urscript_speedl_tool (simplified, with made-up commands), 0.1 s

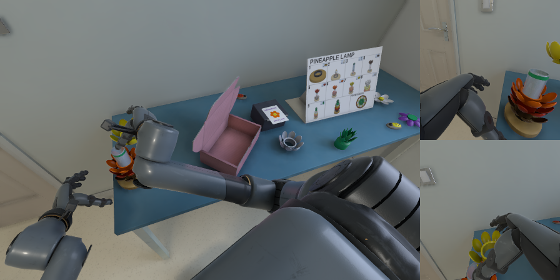R -243 412 382, -70 70 14, 9 -11 99, 96, tips 19 -6 124, 30 111 120, 6 105 123, -19 112 118. L -355 556 269, 36 73 58, 79 10 -61, 96, tips 17 19 119, 30 -112 120, 6 -114 121, -19 -113 118. Base. Head -35 50. Camera 641, 0 77 64, 100 0 0

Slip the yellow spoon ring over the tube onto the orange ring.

right: speedl(in_tool([0.062, -0.074, 0.084, 0.02, 0.04, -0.02]), a=5)
right: rq_move(35)
right: set_thumb([0.000, 0.000, 0.000])
right: set_index([0.000, 0.000, 0.000])
right: set_middle([0.000, 0.000, 0.000])
right: set_ring([0.000, 0.000, 0.000])
left: speedl(in_tool([0.000, 0.000, 0.000, 0.00, 0.00, 0.00]), a=5)
left: rq_move(0)
left: set_thumb([0.000, 0.000, 0.000])
left: set_index([0.000, 0.000, 0.000])
left: set_middle([0.000, 0.000, 0.000])
left: set_ring([0.000, 0.000, 0.000])
set_base([0.000, 0.000, 0.00])
set_head([0.00, 0.00])
